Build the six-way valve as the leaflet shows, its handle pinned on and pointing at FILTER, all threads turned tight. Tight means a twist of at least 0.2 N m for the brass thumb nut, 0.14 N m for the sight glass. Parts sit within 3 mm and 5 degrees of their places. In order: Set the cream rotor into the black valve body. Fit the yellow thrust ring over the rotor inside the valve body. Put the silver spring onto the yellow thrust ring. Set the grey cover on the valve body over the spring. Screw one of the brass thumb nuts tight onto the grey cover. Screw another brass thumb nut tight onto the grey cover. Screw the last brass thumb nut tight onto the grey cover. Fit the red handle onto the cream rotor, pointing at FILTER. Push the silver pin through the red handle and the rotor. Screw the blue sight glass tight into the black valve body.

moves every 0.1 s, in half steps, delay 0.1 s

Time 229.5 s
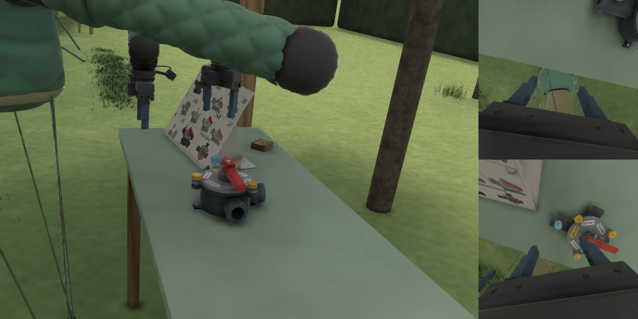C521 R492592576501600500581500441079e526530455 L437607583500600500531500405079e401525700

hold
hold
hold
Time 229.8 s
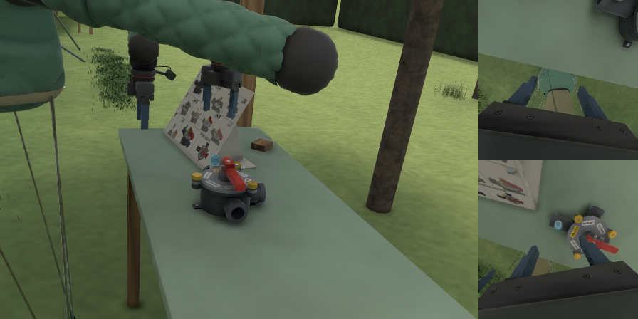C521 R493592576501600500581500441079e526530455 L437607583500600500531500405079e401525700

done
